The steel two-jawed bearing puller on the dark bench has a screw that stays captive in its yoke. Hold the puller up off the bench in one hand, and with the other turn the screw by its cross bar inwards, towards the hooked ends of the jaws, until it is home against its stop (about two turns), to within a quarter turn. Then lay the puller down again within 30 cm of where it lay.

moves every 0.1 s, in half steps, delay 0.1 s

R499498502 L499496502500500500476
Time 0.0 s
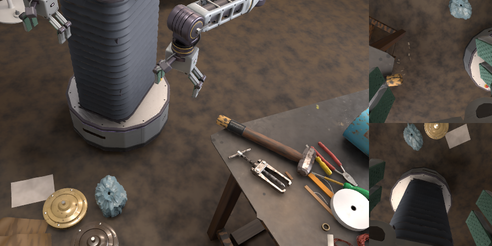C551 R409682481501600500408501539112e333638546 L514694443500600501408500539112e574649523

L508498498500496500500
L522502490498488499500
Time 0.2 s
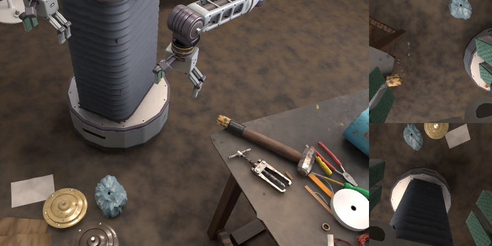C551 R409683481501600500408501539112e333638546 L514694443500600501408500539109e574649523

L546506478497476497500
L570512466497464497500
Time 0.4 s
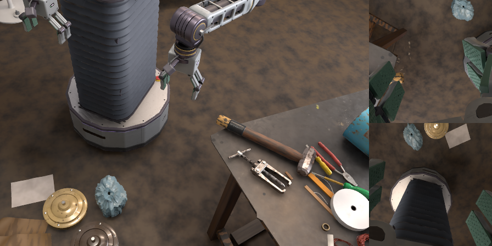C551 R409683481501600500408501539112e333638546 L517694441501600500406501533089e574649523

L590516454495456497500
L602518447493450496500
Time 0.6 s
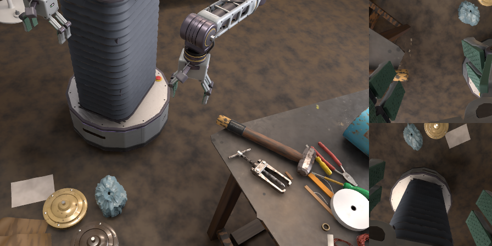C551 R409683481501600500408501539112e333638546 L526696436502600499402502518088e575649524

L608520446491446496500
L608522446489444497500
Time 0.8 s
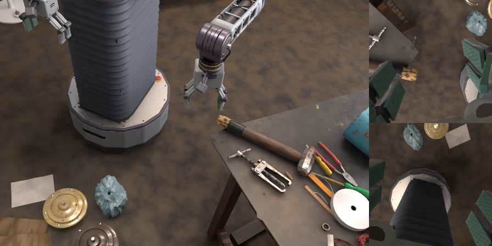C551 R409683481500600500408501539112e333638546 L537699430504600498400504499088e575649524

L606526446489444497500
L604530445489446497500
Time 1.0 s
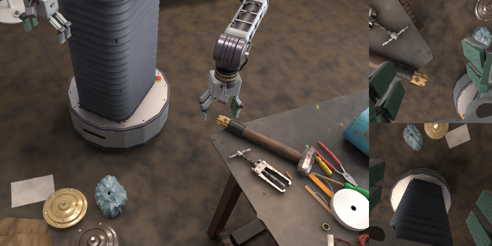C551 R409683481500600500408501539112e333638546 L549702424505600495403504478088e575649524

L604538445489448497500
L602544447489448497500
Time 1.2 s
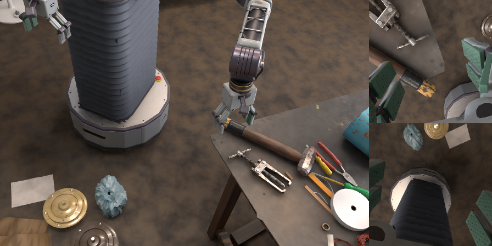C551 R409683481500600500408501539112e333638546 L560706417507599493409504459088e574650522

L595548451489452497500
L584546456489458497500e468514457
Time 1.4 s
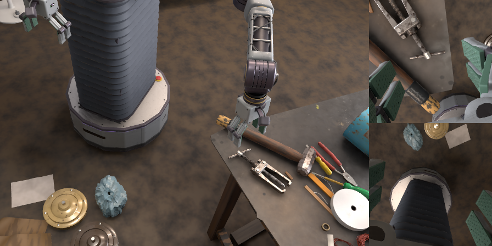C551 R409683481500600500408501539112e333638546 L572711411510599492419503442088e571652519

L564538467491466498500e467512461
L542522479493478498500
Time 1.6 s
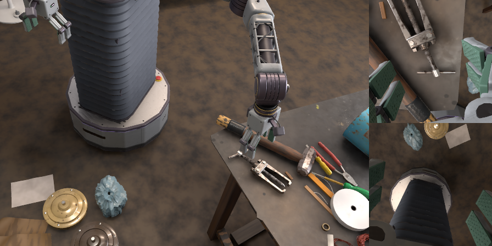C551 R409683481500600500408501539112e333638546 L580717407512599490428502431088e568654515

L522514490495488497500
hold
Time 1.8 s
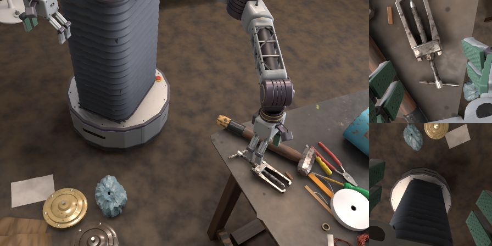C551 R409682481501600500408501539112e332638546 L584719405513599490433501426088e566655512

R499496504 L499496502
hold
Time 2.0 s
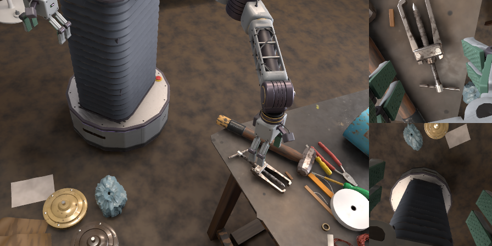C551 R409683481501600500408501539112e332638546 L585720404513598489434500425088e565655511

hold
L499496502
L499500502500500500492
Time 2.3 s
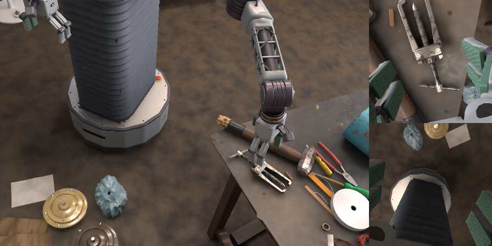C551 R409682481501600500408501539112e332638546 L585720404513598489434500425088e565655512

L502512501
L504528501
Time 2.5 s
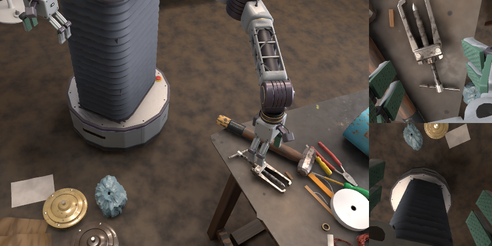C551 R409682481501600500408501539112e332638546 L585720404513598489434500425085e565655511

L509548502
L513560501
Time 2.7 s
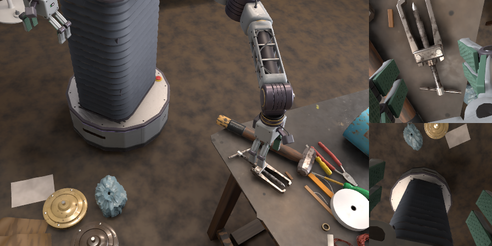C551 R409682481501600500408501539112e332638546 L585723404513598489434500425080e564656511

L511556501498500500500
L504544501
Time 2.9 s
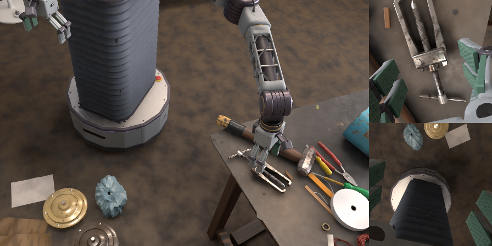C551 R409682481501600500408501539112e332638546 L587730404513599489434501425080e563659509

L505534503
L502530501
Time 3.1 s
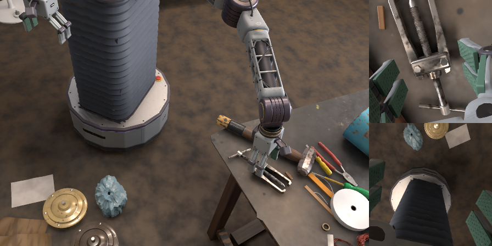C551 R409682481501600500408501539112e332638546 L588736403513599488434500425080e562661509

L500528502
L499524502500498500500
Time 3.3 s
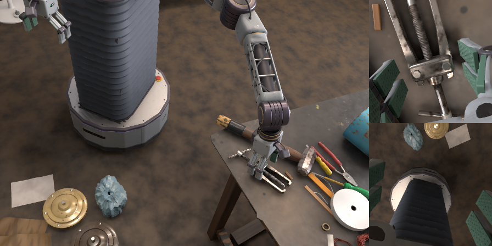C551 R409682481501600500408501539112e332638546 L588740403513598488434500425080e560662507

L499510502
hold
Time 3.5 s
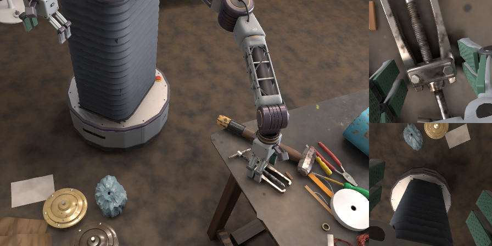C551 R409682481501600500408501539112e332638546 L589743403513599489434500425080e559664507

L499494504500500500460
L499494504500500500460
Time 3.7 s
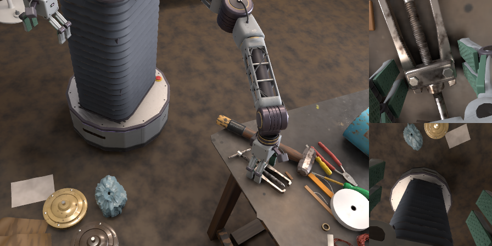C551 R409682481501600500408501539112e332638546 L589744403513599489434500425080e559664506

L499496502500500500460
L497496503500500500460
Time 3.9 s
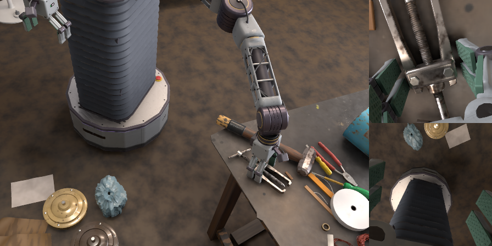C551 R409682481501600500408501539112e332638546 L589744403513599489434500425069e558664506

L496498501498500500460
L496498501498500500490
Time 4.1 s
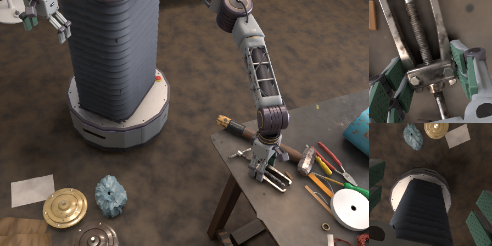C551 R409682482501600500408501539112e332638546 L589743403513599489434500424060e558664506

L496498501498502500490
L496498501498502500490
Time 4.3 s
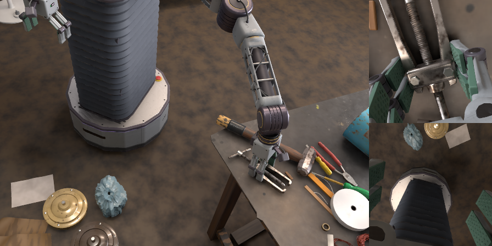C551 R409682481501600500408501539112e333638546 L589743403513599489434500424060e558664506

hold
hold
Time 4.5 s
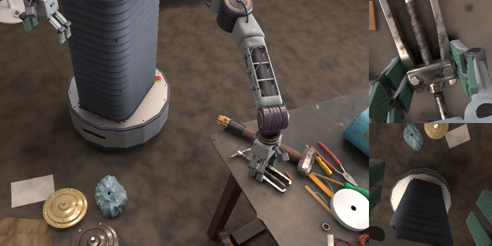C551 R409682481501600500408501539112e332638546 L589743403513599489434500425060e558664506

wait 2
R512500499496500493460 L496482501
R530504495494500485460 L496464501
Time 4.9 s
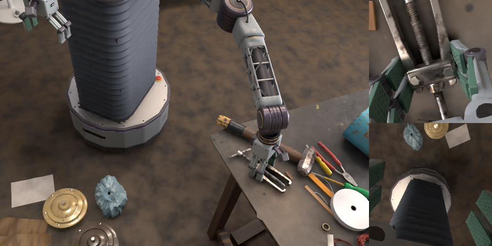C551 R410682481501600499408501539112e333638546 L589743403513599489434500425060e558664506

R553508489489500474460 L499432504
R573510486485500465460 L496404509
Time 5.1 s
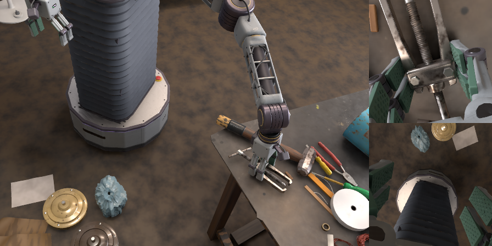C551 R414683480508600497408509539089e332640546 L588740403513599488434500425060e560663507

R588512482481500457468 L484392517500498500500
R596514480480500454500 L465396525500494502500
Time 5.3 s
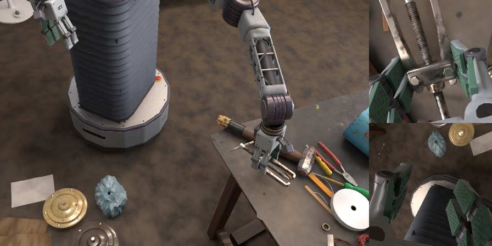C551 R423685477522597491411524538055e332644546 L588729403513598488434499425060e563660509

R594514478480500454500 L445420537503492503500
R590512479480500455500 L431444544503490505500
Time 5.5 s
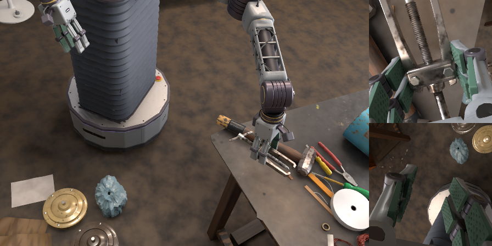C551 R433687475538591484416541536046e333650545 L584719406512599489436499423060e567656513

R592514479482500453500 L418460552503490505500
R595514478479500452500 L412464558503488505500
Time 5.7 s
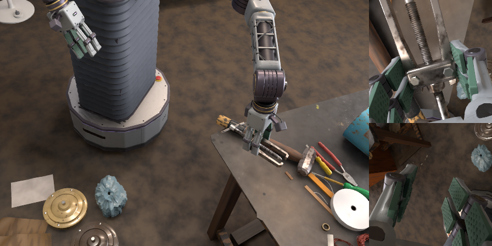C551 R443688472551583478424556532046e334656545 L576715411511599490439499421060e570654518

R599514477479500450500 L406466561503486505500
R599512477479500450500 L404466562504486507500
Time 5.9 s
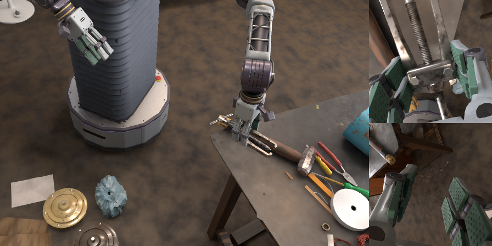C551 R453690469565571473435570527046e336664545 L566712417510599491443499418060e574651522

R599512477479500450500 L404466562504488507500
R597512477479502450500 L406466559504488507500
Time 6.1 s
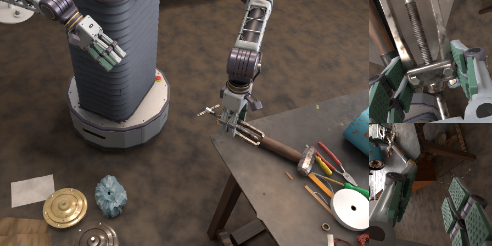C551 R464692466577556469448583522046e340673545 L556709424509599493447498415060e576650526

R594512478479502452500 L406468561504486507500
R586510482480500455500 L406468561504486507500
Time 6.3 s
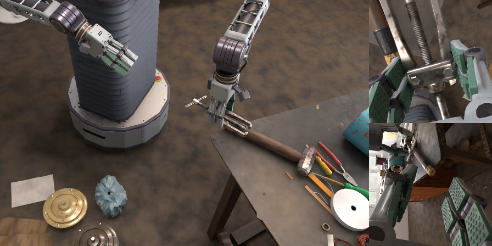C551 R475693463585539465464592516046e346682546 L546706430507600494451498413060e577648528

R567508487485502465500 L410468558505488505500
R543504491490502476500 L416470552505490505500
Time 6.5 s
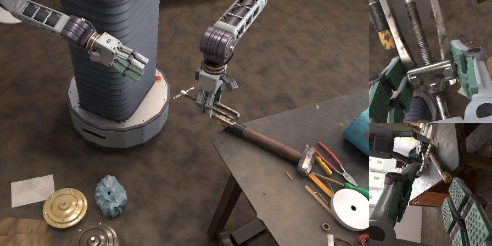C551 R484695461590524463478597509046e354691547 L537704437505600496456498410060e578647530

R522500496493502487500 L432476542503492503500
R506498500497502495500 L454480528501494504500
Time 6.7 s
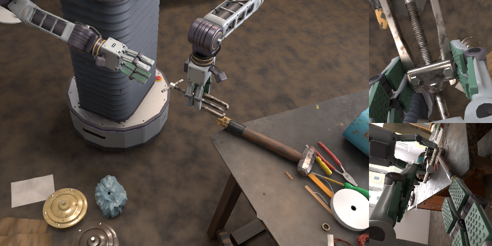C551 R487696460591516462485599506046e360697549 L528701442504600497459499409060e578647530

L473486517
L490492509502498501500
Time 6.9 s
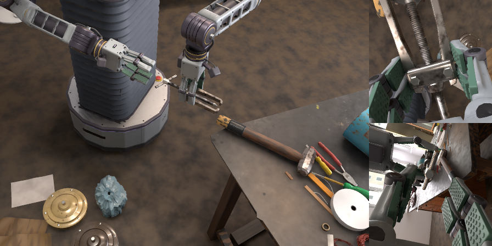C551 R488696459591515462487599506046e361699550 L524700444503600498461499408060e578647530

hold
L499494502
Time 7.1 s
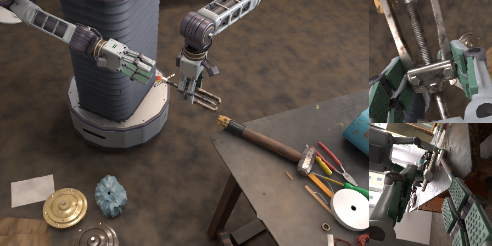C551 R488696459591515462487599506046e361699550 L524700445503600499461500408060e578647530

hold
hold
R499494504
